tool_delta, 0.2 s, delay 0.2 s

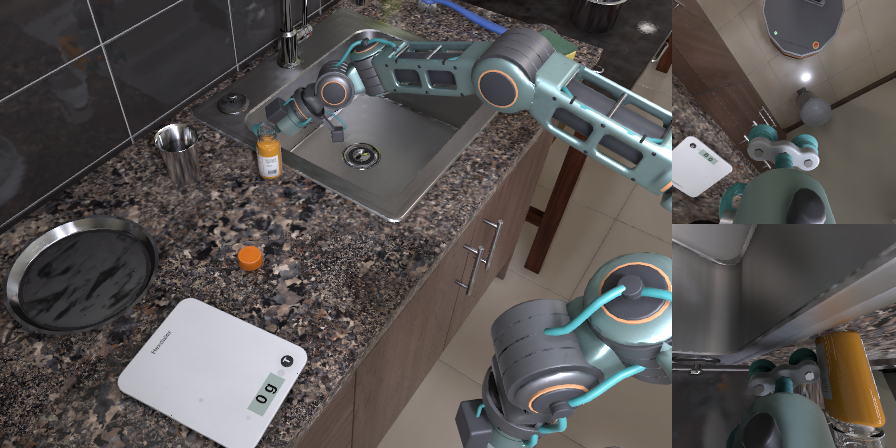R -141 762 887, -76 65 -5, 20 15 -97, 40. L 159 601 235, 0 100 0, 15 0 -99, 40. Camera 1699, 0 75 67, 100 0 0

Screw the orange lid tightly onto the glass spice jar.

R496530498492498493500 L500500500
